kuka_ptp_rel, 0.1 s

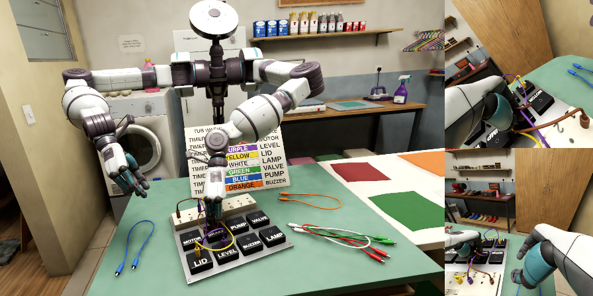R joints 115 68 -111 100 92 -29 40, 756 -321 170, 0 50 -87, 100 -1 -1, 14, tips 22 34 153, 23 82 155, 8 54 93. L joints 107 15 -112 87 43 -57 95, 808 -117 56, 9 -9 -99, -100 2 -9, 0, tips 12 -60 148, 27 -53 149, 9 -54 86. Torso joints 511. Base. Camera 1442 -127 536, -93 8 -35, 11 99 -7

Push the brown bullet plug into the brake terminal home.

R: PTP_REL {A1 0.02, A2 0.01, A3 -0.01, A4 0.03, A5 -0.06, A6 -0.01, A7 0.06}
R: GRIP(13.8)
L: PTP_REL {A1 0.09, A2 0.09, A3 0.07, A4 0.17, A5 0.06, A6 -0.10, A7 -0.03}
L: GRIP(4.4)
L: SET_thumb({thumb_x -1.1, thumb_y 8.1, thumb_z 0.1})
L: SET_index({index_x -1.1, index_y -6.2, index_z 0.1})
